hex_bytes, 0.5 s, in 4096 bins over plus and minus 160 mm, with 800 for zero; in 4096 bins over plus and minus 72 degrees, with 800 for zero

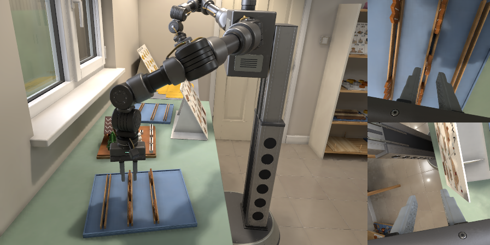R 55 295 1700, 46 84 -28, -87 49 4, 40. L -166 539 814, 0 100 0, -98 0 -18, 27. Base. Camera 636, 1 38 92, 100 -3 0

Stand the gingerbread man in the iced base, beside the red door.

800800800800800800A347FE7FC96B80E8017FFC06800800800
